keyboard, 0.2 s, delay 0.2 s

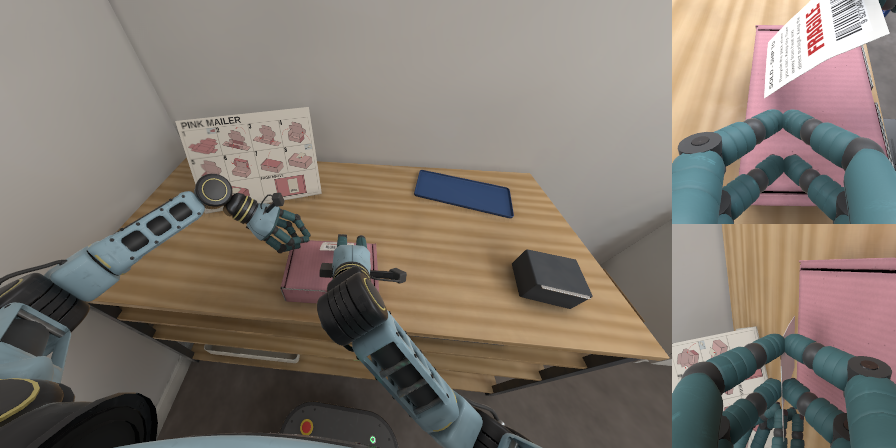R 32 419 296, 5 59 80, -4 81 -59, 0, tips 19 -6 130, 19 7 130, -19 5 131, -19 -8 131. L -88 464 363, 75 67 -4, -6 1 -100, 0, tips 19 6 130, 19 -7 131, -19 -7 130, -19 7 130. Base. Head 8 48. Camera 1395, 0 74 67, 100 0 0

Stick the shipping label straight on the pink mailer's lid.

R> d1
